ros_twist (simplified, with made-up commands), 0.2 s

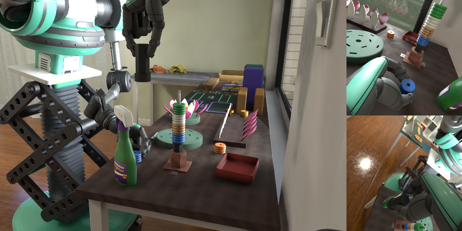R 522 -323 339, -1 -1 -100, -100 5 1, 10, tips 15 30 124, 15 64 125, 6 45 63, -10 43 56, -22 42 51. L 389 -137 24, 52 -60 -60, -75 -66 1, 32, tips 16 -21 125, 24 -68 126, 6 -68 126, -10 -42 56, -22 -41 51. Base. Camera 800 -821 370, -38 88 -28, 92 40 2

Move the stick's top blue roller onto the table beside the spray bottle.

right_twist: {linear: {x: 0.000, y: 0.000, z: 0.000}, angular: {x: 0.00, y: 0.00, z: 0.00}}
right_gripper: {position: 0.000}
right_thumb: {thumb_x: 0.000, thumb_y: 0.000, thumb_z: 0.000}
right_index: {index_x: 0.000, index_y: 0.000, index_z: 0.000}
right_middle: {middle_x: 0.000, middle_y: 0.000, middle_z: 0.000}
right_ring: {ring_x: 0.000, ring_y: 0.000, ring_z: 0.000}
right_little: {little_x: 0.000, little_y: 0.000, little_z: 0.000}
left_twist: {linear: {x: 0.003, y: -0.002, z: -0.003}, angular: {x: 0.00, y: 0.00, z: -0.04}}
left_gripper: {position: 0.035}
left_thumb: {thumb_x: 0.000, thumb_y: 0.008, thumb_z: 0.002}
left_index: {index_x: 0.001, index_y: -0.006, index_z: 0.001}
left_middle: {middle_x: 0.000, middle_y: -0.006, middle_z: 0.001}
left_ring: {ring_x: 0.000, ring_y: 0.000, ring_z: 0.000}
left_little: {little_x: 0.000, little_y: 0.000, little_z: 0.000}
cmd_vel: {linear: {x: 0.000, y: 0.000}, angular: {z: 0.00}}
